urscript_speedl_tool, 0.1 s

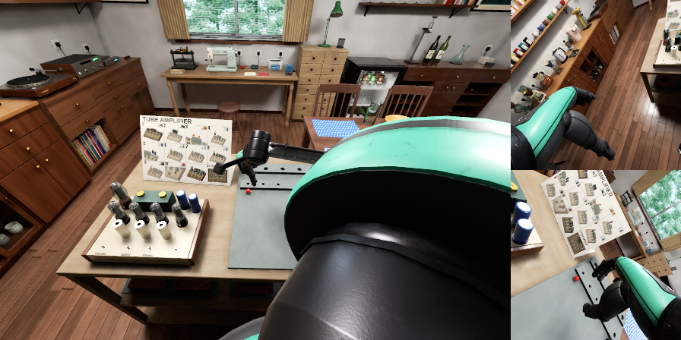R -13 448 479, 17 98 11, -44 -2 90, 54, tips 15 12 124, 23 81 125, 7 81 125, -10 40 66, -22 39 59. L -496 167 -209, 0 100 0, 77 0 -64, 96, tips 15 12 123, 21 -106 124, 4 -106 125, -13 -107 122, -28 -104 102. Base. Head -50 40. Camera 661, 1 66 75, 100 -2 0

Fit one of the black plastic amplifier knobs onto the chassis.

speedl(in_tool([-0.156, -0.134, 0.103, -0.04, 0.01, -0.21]), a=5) # right
rq_move(111) # right
set_thumb([0.000, 0.000, 0.000]) # right
set_index([0.000, 0.000, 0.000]) # right
set_middle([0.000, 0.000, 0.000]) # right
set_ring([0.000, 0.000, 0.000]) # right
set_little([0.000, 0.000, 0.000]) # right
speedl(in_tool([0.000, 0.000, 0.000, 0.00, 0.00, 0.00]), a=5) # left
rq_move(0) # left
set_thumb([0.000, 0.000, 0.000]) # left
set_index([0.000, 0.000, 0.000]) # left
set_middle([0.000, 0.000, 0.000]) # left
set_ring([0.000, 0.000, 0.000]) # left
set_little([0.000, 0.000, 0.000]) # left
set_base([0.000, 0.000, 0.00])
set_head([0.00, 0.00])
